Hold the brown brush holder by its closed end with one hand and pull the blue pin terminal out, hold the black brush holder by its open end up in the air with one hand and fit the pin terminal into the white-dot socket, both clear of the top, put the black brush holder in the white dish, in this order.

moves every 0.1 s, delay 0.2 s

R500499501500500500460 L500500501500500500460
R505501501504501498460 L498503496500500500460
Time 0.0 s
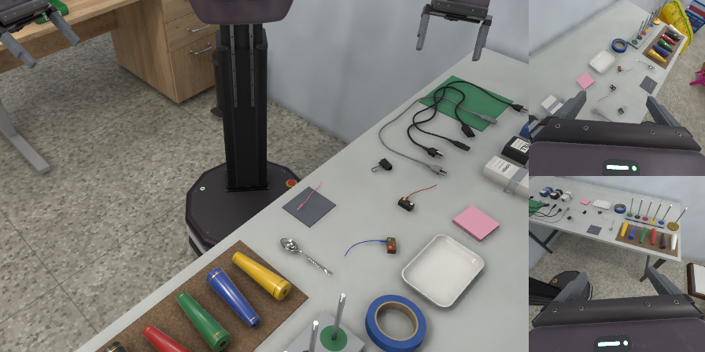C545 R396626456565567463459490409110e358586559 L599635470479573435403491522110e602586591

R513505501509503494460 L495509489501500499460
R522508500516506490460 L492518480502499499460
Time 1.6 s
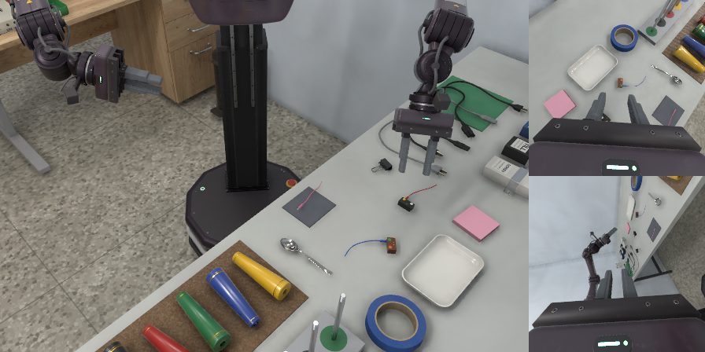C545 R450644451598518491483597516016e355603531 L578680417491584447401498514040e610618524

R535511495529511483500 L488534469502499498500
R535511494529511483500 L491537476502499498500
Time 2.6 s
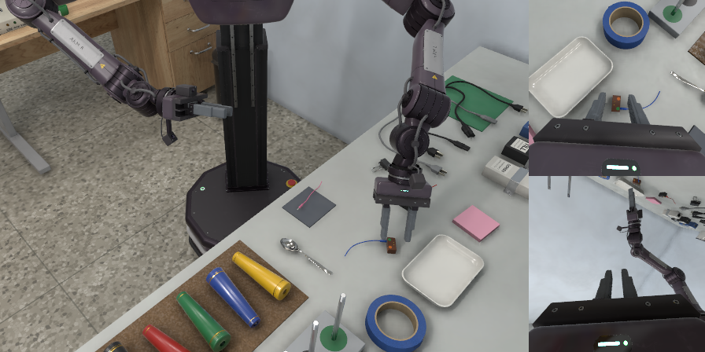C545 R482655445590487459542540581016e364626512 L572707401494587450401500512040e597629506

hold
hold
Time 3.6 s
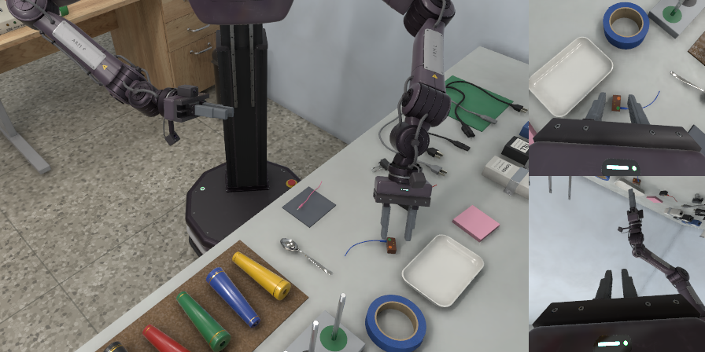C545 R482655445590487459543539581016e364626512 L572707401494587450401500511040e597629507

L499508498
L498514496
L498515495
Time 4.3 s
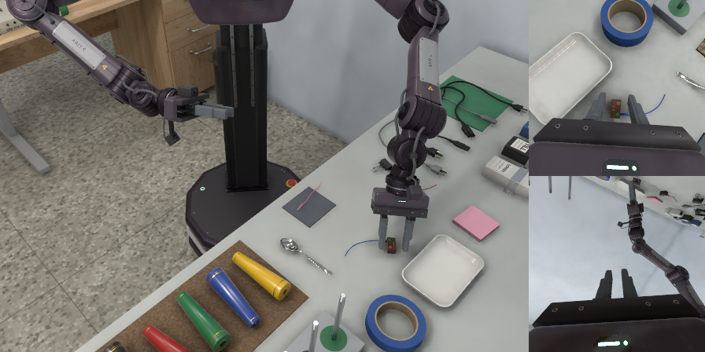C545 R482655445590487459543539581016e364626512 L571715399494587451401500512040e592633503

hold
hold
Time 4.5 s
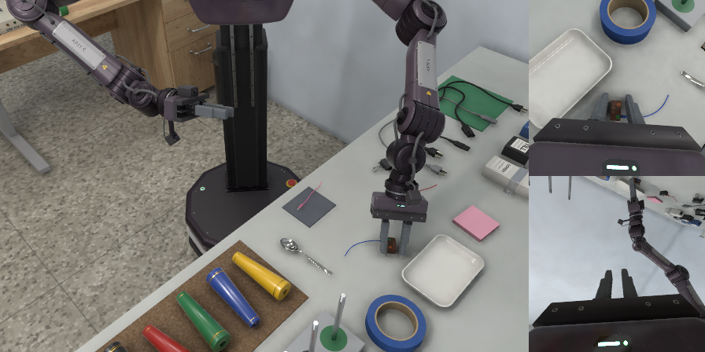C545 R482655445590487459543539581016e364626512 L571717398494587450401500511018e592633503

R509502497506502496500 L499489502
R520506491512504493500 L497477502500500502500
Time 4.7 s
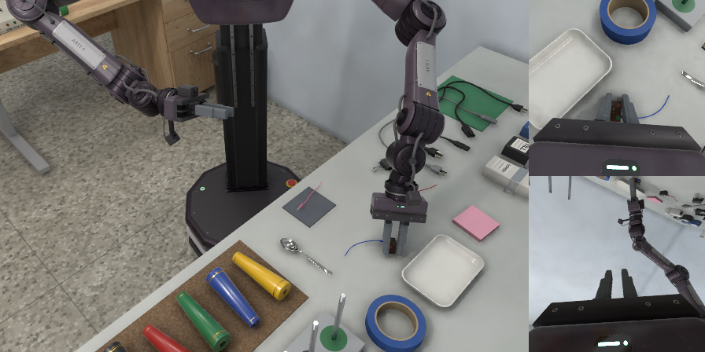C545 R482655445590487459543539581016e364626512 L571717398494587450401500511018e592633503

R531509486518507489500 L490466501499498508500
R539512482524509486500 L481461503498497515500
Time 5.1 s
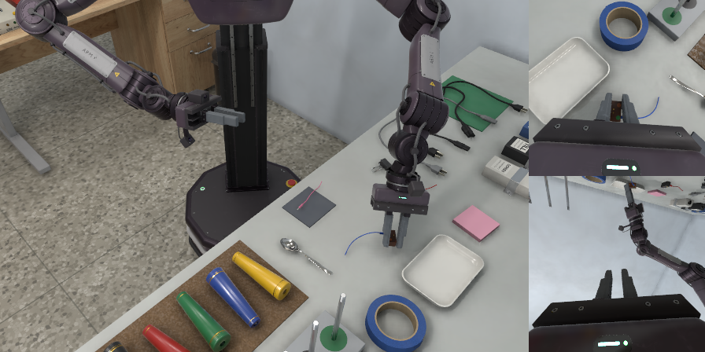C545 R492659440585486449553515584016e374639506 L568706398488585449401492509018e596630506

R544516480528510484500e549537487 L469462505497496524500
R544516480528510484500e552534491 L469461504497496524500
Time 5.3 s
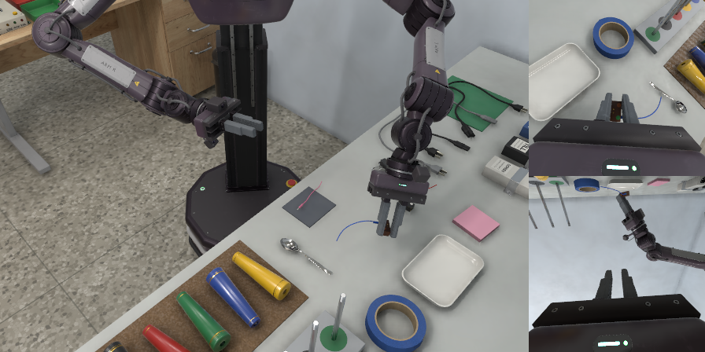C545 R502662435579487441559491580016e383648502 L562697399476581447403476507018e599630509

R544516479527510484500e555530493 L470463504497496523500
R542514479525509486500 L473467504497496521500
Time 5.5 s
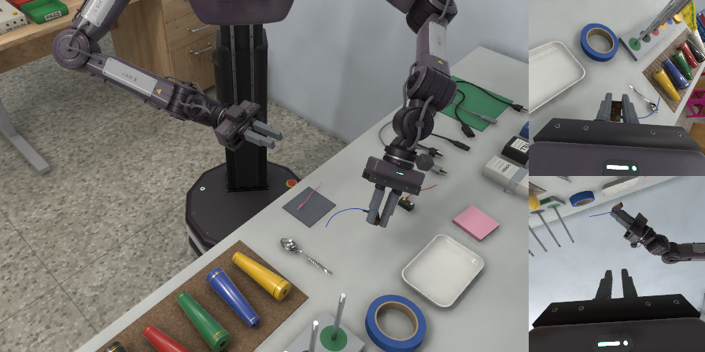C545 R510665431575490434561473574016e389652501 L557691400467576445407463505018e600630511

R535510478518507490500 L480474503498497516500
R528506477510504495500 L485482503498498511500
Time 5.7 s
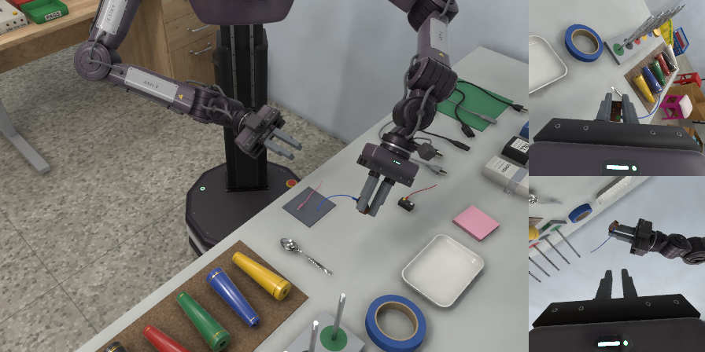C545 R520668426569495428562451562016e401658500 L550683401456568442415447503018e601631514

R519503479505501498500 L491490502499499506500
R512500484
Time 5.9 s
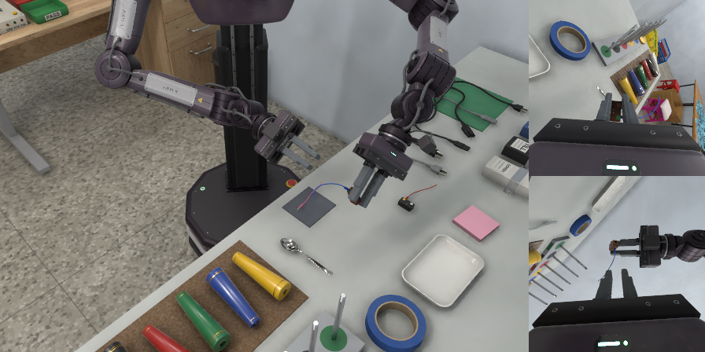C545 R530671420564501423560437549016e415663498 L545676401448560439424435501018e602632516

R505499492
hold
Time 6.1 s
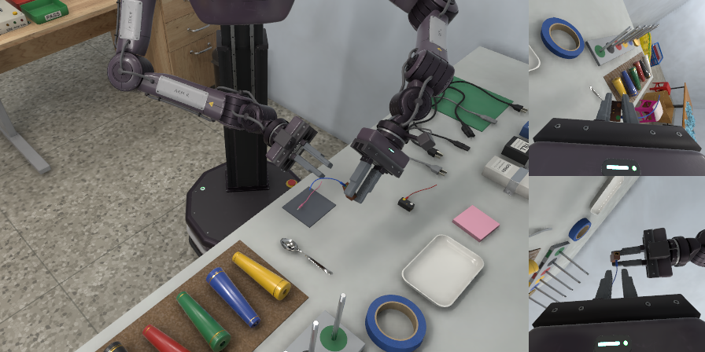C545 R534672416564503423559435547016e419662496 L544675401446558438426433501018e602632517

hold
hold
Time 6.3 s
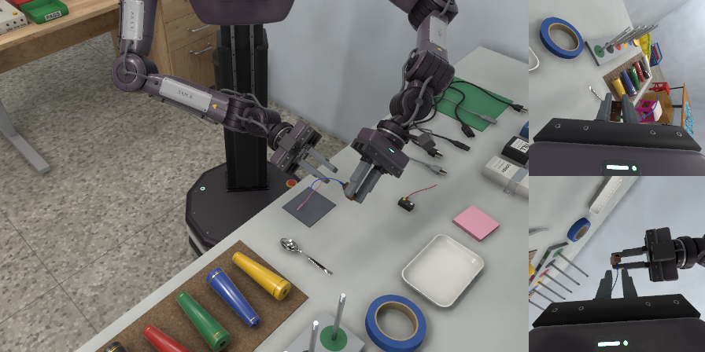C545 R535672414564503423559435547016e420662496 L544675401446558438426433501018e602632517

hold
hold
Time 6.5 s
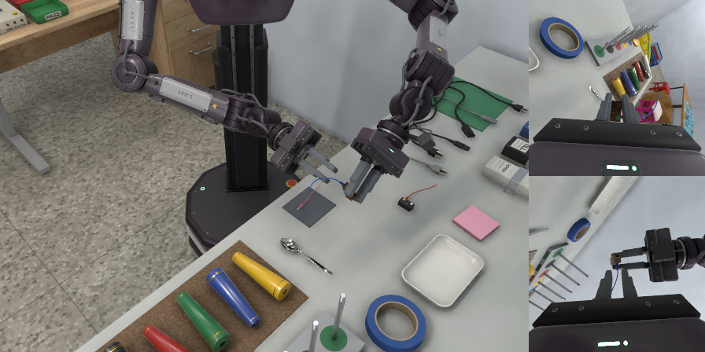C545 R535672414564503423559435547016e420662496 L544675401446558438426433501018e602632517

L498500501
hold
L498499501
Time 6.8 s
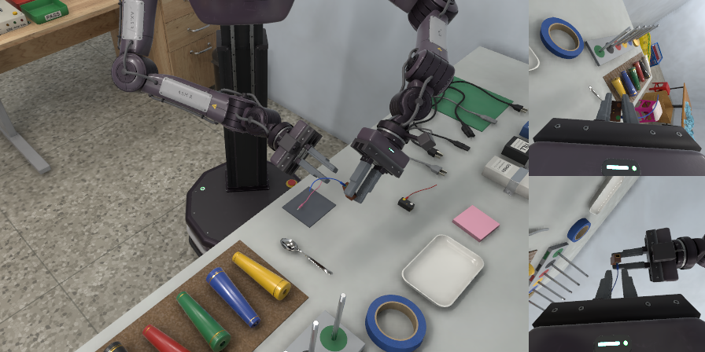C545 R535672414564503423560435547016e420662496 L544675401447558438426433501018e602632517

hold
hold
R503499495499500500500
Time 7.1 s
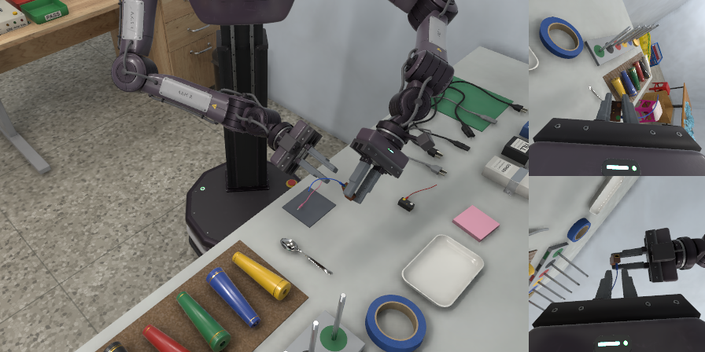C545 R535672414564503423560435547016e420662496 L544675401447558438426433501018e602632516

R508499489
R509499488
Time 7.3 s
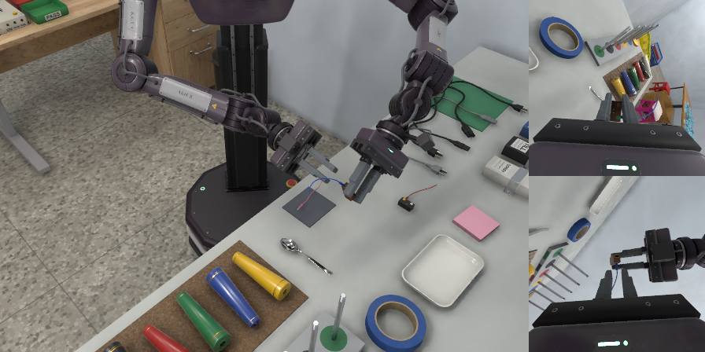C545 R535672414564503423560435547016e420662496 L544675401447558438426433501018e602632516

R507499491500500500484e511495492
R503499496
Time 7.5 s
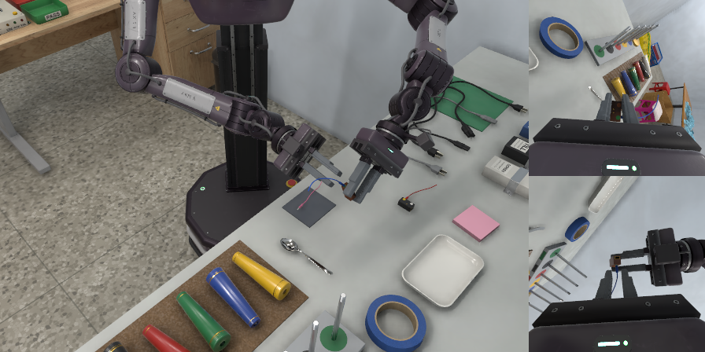C545 R538672410564502423560435548016e424662494 L544675401447558438426433501018e602632516

R500499499
hold
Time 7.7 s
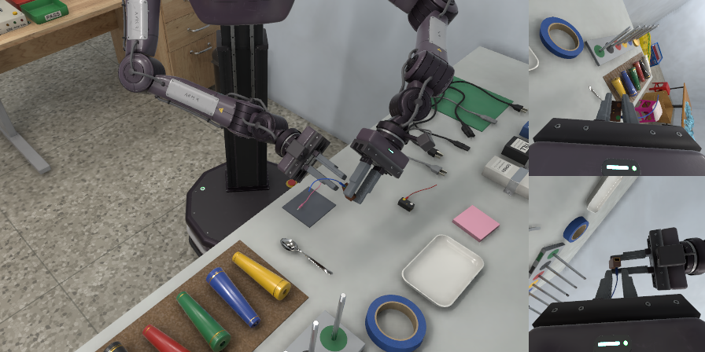C545 R539672409564502423560435548016e425661493 L544675401446558438426433501018e602632516

hold
hold
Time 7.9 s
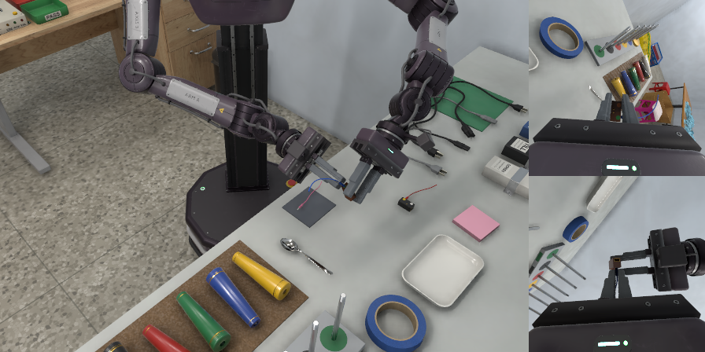C545 R539672409564502423560435548004e425661493 L544675401447558438426433501018e602632517

R497498501
R496496501
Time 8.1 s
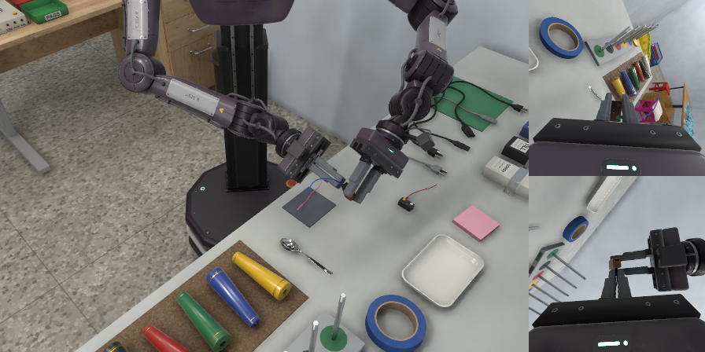C545 R539672409564502423560435548004e425661493 L544675401447558438426433501018e602632516

R494495501
R493493501499501500500
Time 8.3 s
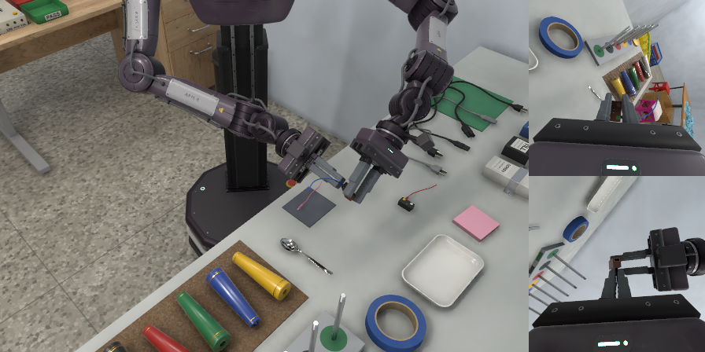C545 R539672409564503423560435547004e425661493 L543675401446558439426432501018e602632516

R492492501
R491491501
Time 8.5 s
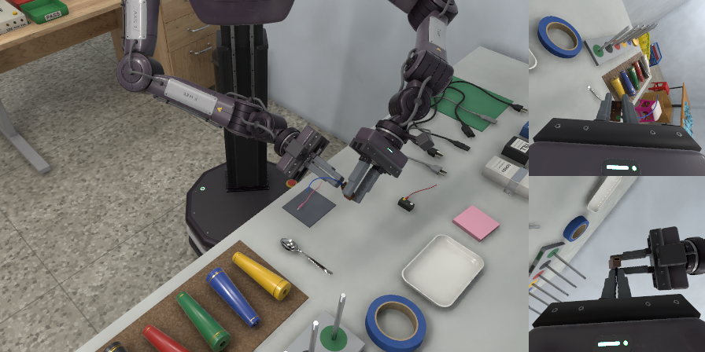C545 R538671409564503423560436547004e424660493 L543674401446557439426432501018e602632516

R491492501
R491492501
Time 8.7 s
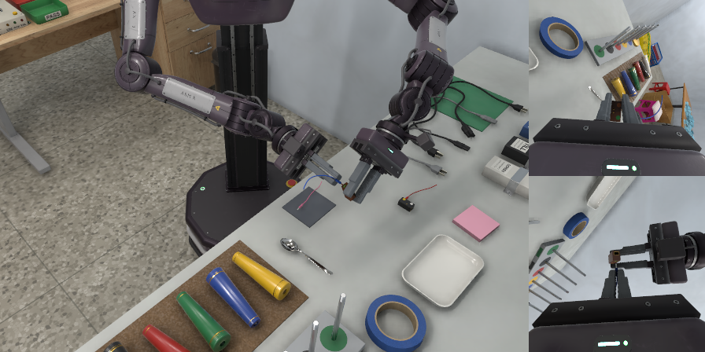C545 R536669409563502423560436547004e422660493 L544675401446558438426433501018e602632517

R494495501
hold
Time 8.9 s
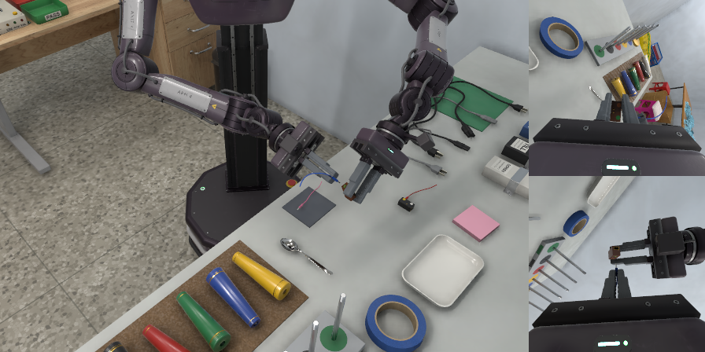C545 R534668409563502423560436547003e420660493 L544675401447558438426433501018e602632517

hold
hold
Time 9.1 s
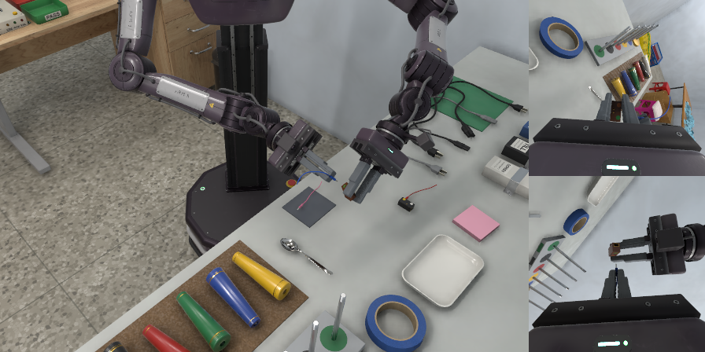C545 R534667409563502423560436547004e420660493 L544675401447558438426433501018e602632517

R498498503495499502500 L506508501500501494500
R497497504489498504500 L513518500501502488500
R496497504485498505500 L520528498502503483500
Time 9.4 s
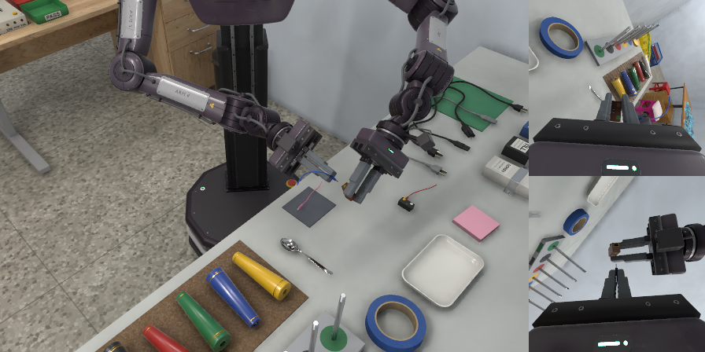C545 R534667409564501423561438550004e419660493 L545676401448560439424436502018e602632516

R495497506481498506500 L526536498503505478500
R495496507478498507500e499495495 L530539498504505475500
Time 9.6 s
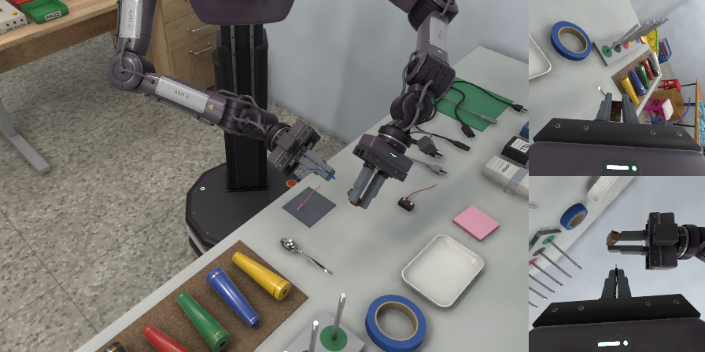C545 R533667410565495424562447557003e419659493 L549683401455567441416446503018e601631514

R495496507477498508500 L532539498504505474500
R495496507477498508500 L531539498503505475500
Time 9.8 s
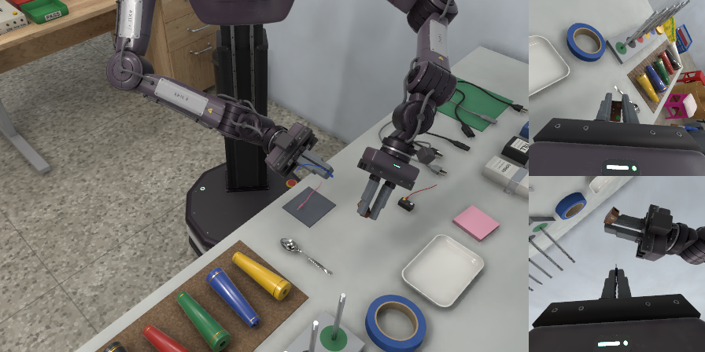C545 R532666411567486427564460566004e418659492 L556692400466576445408462505018e599630511

R495497509477497508500 L530537498503504476500
R495496509477497508500 L523533499502503481500
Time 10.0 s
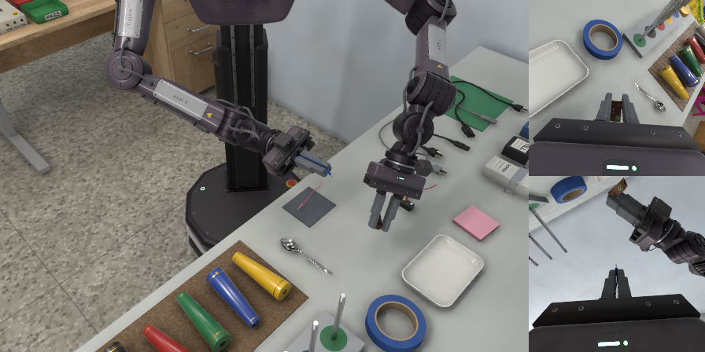C545 R531666413569478431565477573004e418658491 L563701399479583448402480508018e597630507

R495497508477498508500 L514527499501502488500
R496497509477498508500 L506523501501501494500
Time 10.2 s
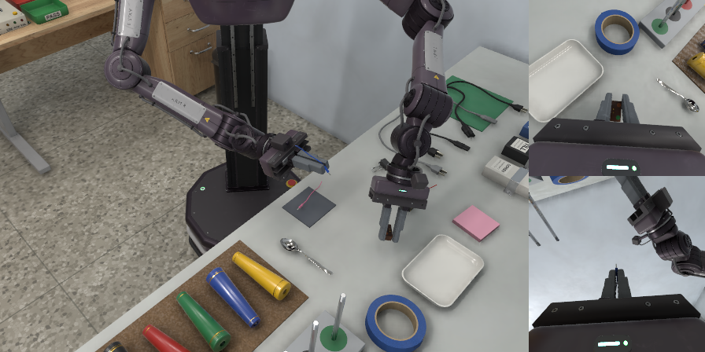C545 R530665414572471437564494577004e417657490 L569709398490586450401495511018e594631504

R496497509477497508500 L502518501
R496497509477497508500e504492491 L500510501
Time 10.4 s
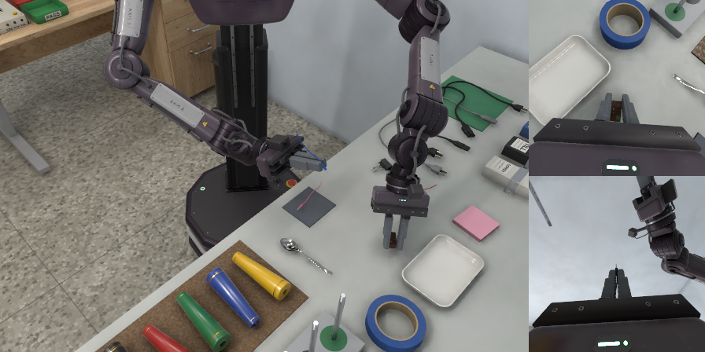C545 R530665416575465444563512577004e418656489 L571714398494587451401500512018e593632503

R496498510477497508500e504491491
R496498509477497508500
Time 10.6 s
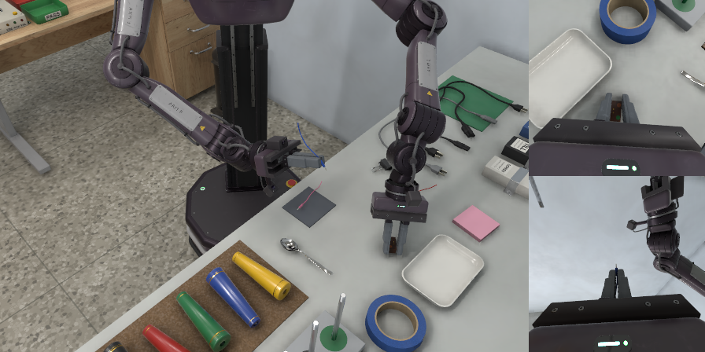C545 R529665417578462450560525576004e418655489 L571717398494587451401500512018e592633503

R495499508477498508500
R495499509477498508500
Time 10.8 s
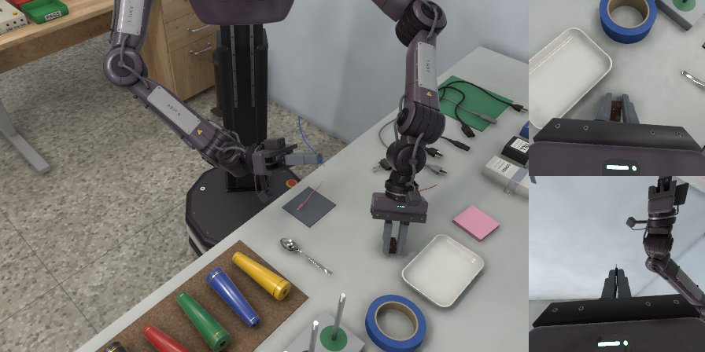C545 R528664420582459462556547569004e418653486 L571717398494587451401500512018e592633503

R495499509477497508500
R495500509477497508500
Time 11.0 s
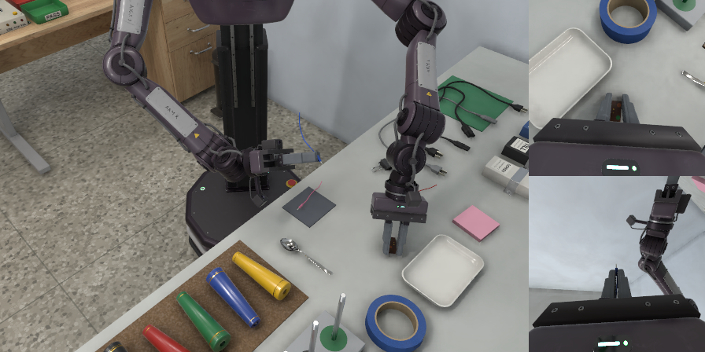C545 R527664422586458470551561560004e418651484 L571717398494587451401500512018e592633503

R496500509478498508500
R496500510478498509500
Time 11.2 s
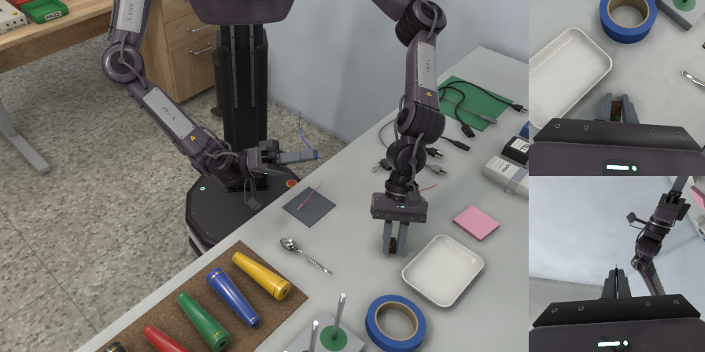C545 R526664423589459480546574549004e418649483 L571717398494587451401500512018e592633503

R495500509477497509500
R495500509477497508500
